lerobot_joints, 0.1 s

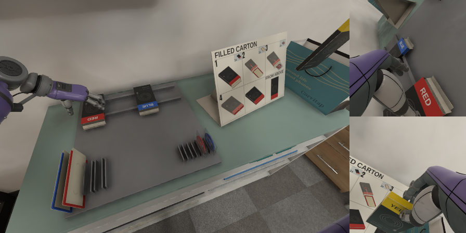R joints 120 97 -57 76 100 -77 -21, 410 -612 380, 23 1 -97, 97 1 23, 8, tips 15 35 124, 24 58 125, 6 59 125, -10 43 56. L joints 95 36 -63 61 100 -70 -79, 631 175 95, 22 0 -97, 0 100 0, 96, tips 15 11 123, 24 -104 125, 7 -104 125, -10 -40 66. Torso joints 411. Base. Head -19 49. Camera 166 -26 488, 62 -21 -76, -32 -95 0
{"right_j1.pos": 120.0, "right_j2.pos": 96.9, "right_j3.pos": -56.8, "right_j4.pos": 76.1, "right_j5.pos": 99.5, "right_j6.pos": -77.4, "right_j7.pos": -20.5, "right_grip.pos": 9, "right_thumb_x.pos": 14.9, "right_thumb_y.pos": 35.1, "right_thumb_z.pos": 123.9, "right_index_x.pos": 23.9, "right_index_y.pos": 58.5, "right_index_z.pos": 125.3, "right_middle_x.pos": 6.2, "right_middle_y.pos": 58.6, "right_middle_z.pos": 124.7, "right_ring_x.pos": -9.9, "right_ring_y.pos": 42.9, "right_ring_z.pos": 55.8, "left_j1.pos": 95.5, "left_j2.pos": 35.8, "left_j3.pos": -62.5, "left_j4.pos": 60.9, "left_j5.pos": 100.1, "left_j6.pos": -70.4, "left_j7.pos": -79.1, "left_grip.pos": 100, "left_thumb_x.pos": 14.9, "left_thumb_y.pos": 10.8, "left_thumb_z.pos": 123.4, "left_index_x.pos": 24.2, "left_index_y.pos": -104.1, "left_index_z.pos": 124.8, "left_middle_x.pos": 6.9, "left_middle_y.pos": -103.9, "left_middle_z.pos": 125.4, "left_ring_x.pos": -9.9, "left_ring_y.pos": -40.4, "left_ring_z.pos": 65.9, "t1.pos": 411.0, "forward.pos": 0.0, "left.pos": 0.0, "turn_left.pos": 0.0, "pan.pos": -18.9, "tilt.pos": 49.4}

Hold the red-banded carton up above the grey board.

{"right_j1.pos": 119.9, "right_j2.pos": 96.9, "right_j3.pos": -56.4, "right_j4.pos": 74.2, "right_j5.pos": 99.8, "right_j6.pos": -77.3, "right_j7.pos": -22.7, "right_grip.pos": 0, "right_thumb_x.pos": 17.0, "right_thumb_y.pos": 54.8, "right_thumb_z.pos": 116.8, "right_index_x.pos": 22.2, "right_index_y.pos": 49.3, "right_index_z.pos": 122.1, "right_middle_x.pos": 5.5, "right_middle_y.pos": 48.7, "right_middle_z.pos": 119.9, "right_ring_x.pos": -9.9, "right_ring_y.pos": 42.9, "right_ring_z.pos": 55.8, "left_j1.pos": 95.4, "left_j2.pos": 35.8, "left_j3.pos": -62.6, "left_j4.pos": 60.9, "left_j5.pos": 100.1, "left_j6.pos": -70.4, "left_j7.pos": -79.1, "left_grip.pos": 100, "left_thumb_x.pos": 15.4, "left_thumb_y.pos": 10.0, "left_thumb_z.pos": 123.6, "left_index_x.pos": 24.2, "left_index_y.pos": -104.2, "left_index_z.pos": 124.8, "left_middle_x.pos": 6.8, "left_middle_y.pos": -103.2, "left_middle_z.pos": 125.3, "left_ring_x.pos": -9.9, "left_ring_y.pos": -40.5, "left_ring_z.pos": 65.5, "t1.pos": 411.0, "forward.pos": 0.0, "left.pos": -0.1, "turn_left.pos": 0.0, "pan.pos": -18.9, "tilt.pos": 49.3}
